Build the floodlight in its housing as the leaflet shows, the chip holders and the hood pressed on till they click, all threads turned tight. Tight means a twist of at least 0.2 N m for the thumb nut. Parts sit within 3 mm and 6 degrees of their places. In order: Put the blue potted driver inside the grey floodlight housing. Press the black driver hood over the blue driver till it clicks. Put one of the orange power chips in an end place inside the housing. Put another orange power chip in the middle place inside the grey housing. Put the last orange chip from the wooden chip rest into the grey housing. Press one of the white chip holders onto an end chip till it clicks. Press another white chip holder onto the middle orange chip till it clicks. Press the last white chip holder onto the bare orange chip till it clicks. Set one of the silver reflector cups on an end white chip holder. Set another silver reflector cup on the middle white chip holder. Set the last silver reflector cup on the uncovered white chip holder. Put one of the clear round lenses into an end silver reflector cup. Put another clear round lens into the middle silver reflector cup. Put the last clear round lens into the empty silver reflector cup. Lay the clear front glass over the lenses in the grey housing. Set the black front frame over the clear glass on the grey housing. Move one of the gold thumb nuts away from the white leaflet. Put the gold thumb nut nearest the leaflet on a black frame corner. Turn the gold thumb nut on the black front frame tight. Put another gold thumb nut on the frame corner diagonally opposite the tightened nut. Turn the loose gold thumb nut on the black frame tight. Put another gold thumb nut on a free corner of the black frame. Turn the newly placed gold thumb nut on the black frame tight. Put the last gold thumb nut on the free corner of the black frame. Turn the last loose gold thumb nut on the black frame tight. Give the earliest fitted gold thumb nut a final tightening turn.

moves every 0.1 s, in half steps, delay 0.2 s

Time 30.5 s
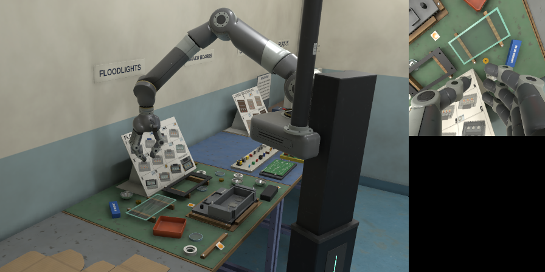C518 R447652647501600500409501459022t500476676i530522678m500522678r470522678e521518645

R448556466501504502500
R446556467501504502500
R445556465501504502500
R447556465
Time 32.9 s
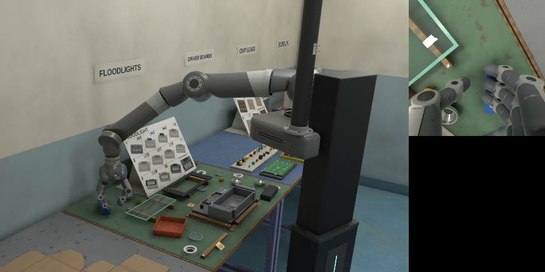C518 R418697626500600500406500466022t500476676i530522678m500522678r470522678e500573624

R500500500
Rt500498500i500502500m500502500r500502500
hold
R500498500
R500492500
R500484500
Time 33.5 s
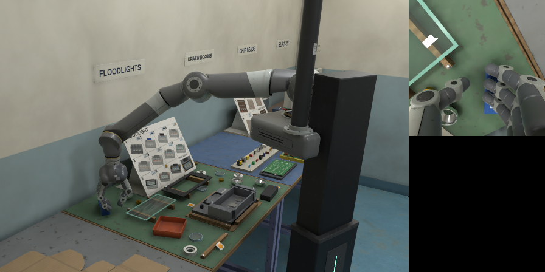C518 R417697626500600500406500466025t500475676i530523678m500523678r470523678e500573624

R500472500
R502462499
R500456500t500504499i500498500m500498500r500498500
R500458500t500502500
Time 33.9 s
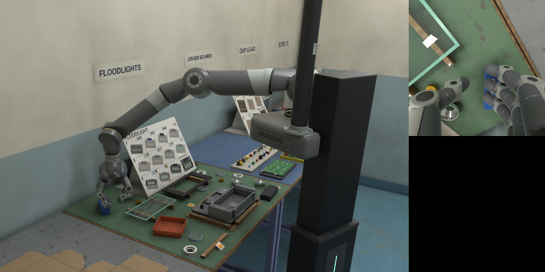C518 R417693626500600500406500466026t500474676i530524678m500524678r470524678e500570624

R500466500t500505499e505474511
R500476500t500499500i500501500m500501500r500501500
R503488501t500499500i500500501m500500501r500500501
Ri500500501m500500501r500500501
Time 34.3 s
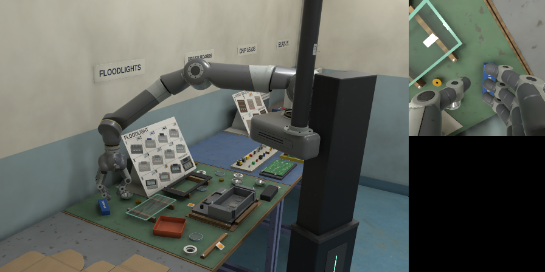C518 R417685626500600500406500466021t500477675i530522678m500522678r470522678e500562626

Ri500499500m500499500r500499500
hold
R501500497
R501500487
R499500474500498500500r500501500
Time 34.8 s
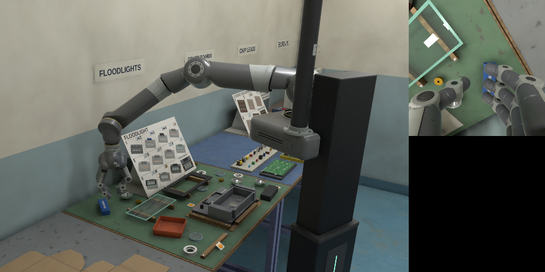C518 R417683626500600500406500466022t500476675i530522678m500522678r470522678e500561627

R499500459500496500500i500501500m500501500
R499500450500494500500
R501500458
R501500473501498502500
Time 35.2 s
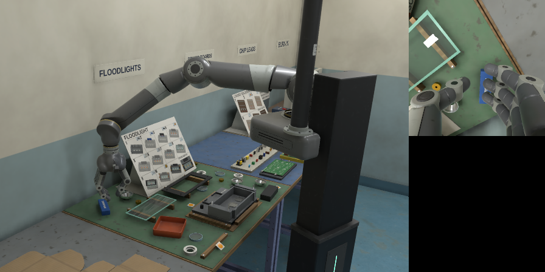C518 R417684619500600500407500464023t500476675i530522678m500522678r470522678e500560624

R501500487
hold
hold
B501500500
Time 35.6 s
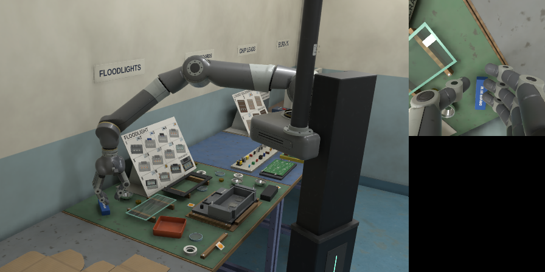C518 R418684614500600500407500463023t500476675i530522678m500522678r470522678e499558621

B510500500
B524500500
B538500500
B543500500
R499500503 B539500500
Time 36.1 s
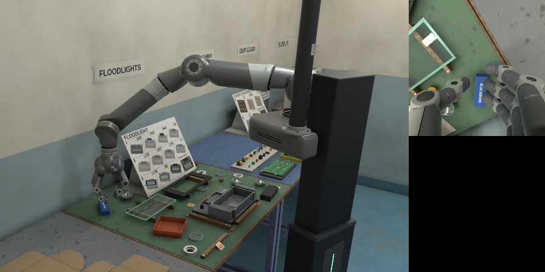C518 R415683617499600501407499463023t500476675i530522678m500522678r470522678e496558625

B526500501
hold
hold
hold
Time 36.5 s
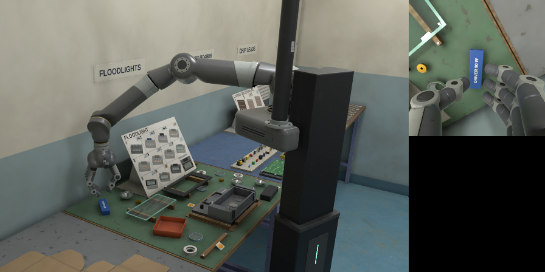C518 R405684631500600500407500462023t500476675i530522678m500522678r470522678e487558638

hold
hold
hold
hold
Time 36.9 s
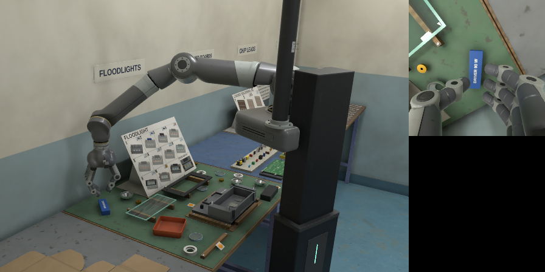C518 R405684630499600500407500462023t500476675i530522678m500522678r470522678e487558638

hold
hold
R501514502
R501530502
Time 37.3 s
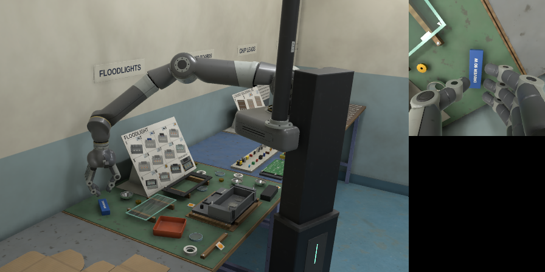C518 R405684630500600500407500462023t500476675i530522678m500522678r470522678e487558638

R501542502
R501542502
R500536500500500500500
R500528500
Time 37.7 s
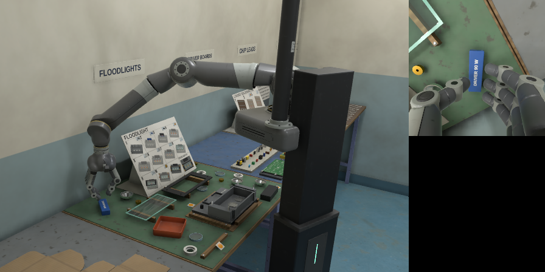C518 R405689631500600500407500462023t500476675i530522678m500522678r470522678e486564637

R502524499
R500518500
R500510500
hold
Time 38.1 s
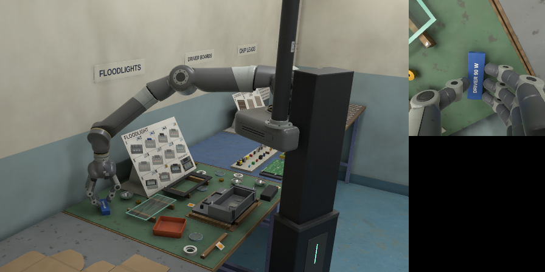C518 R405696631500600500407500462023t500476675i530522678m500522678r470522678e486570636

hold
hold
R500504500
R500510500
hold
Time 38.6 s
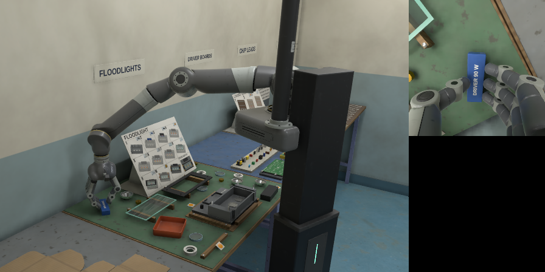C518 R405697631500600500407500462023t500476675i530522678m500522678r470522678e486571636

hold
hold
Rt500500501
R501502502
R503506501
